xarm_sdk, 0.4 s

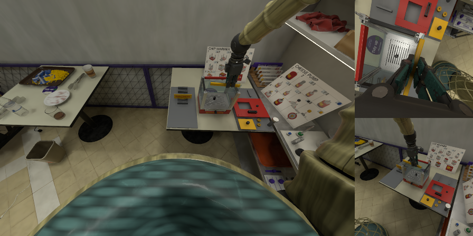R 728 -318 295, 0 -14 -99, -100 1 -1, 10. Base. Camera 123 0 767, 58 1 -81, 1 -100 0
arm.set_servo_cartesian([727.6, -318.2, 294.9, -179.7, -8.2, -90.6])
arm.set_gripper_position(79)
base.move(0.0, 0.0, 0.0)

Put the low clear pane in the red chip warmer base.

arm.set_servo_cartesian([726.9, -319.4, 285.6, -180.2, -8.2, -90.1])
arm.set_gripper_position(0)
base.move(0.1, 0.0, 0.0)
